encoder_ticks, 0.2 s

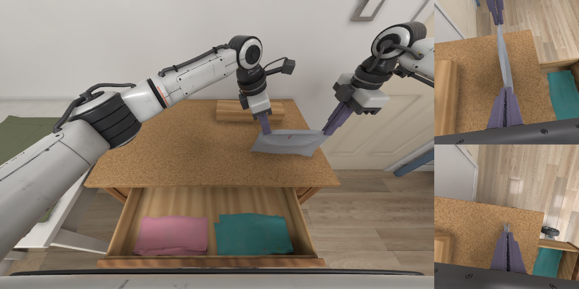R joints 88 56 -81 83 -92 97 -64, 512 -373 935, -1 0 -100, -100 0 1, 2. L joints 81 -6 -72 59 84 -80 -28, 514 -166 938, 1 -42 -91, -100 -1 0, 3. Torso joints 335. Base. Head 0 50. Camera 147 0 1299, 64 0 -77, 0 -100 0
3054,2688,1122,2992,1005,3157,1324,2,2972,1984,1232,2719,3001,1143,1731,3,335,0,0,2048,2047,2618

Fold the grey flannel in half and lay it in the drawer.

3056,2691,1124,3002,1008,3163,1332,0,2975,1990,1235,2733,3003,1136,1740,0,335,0,0,2048,2049,2617
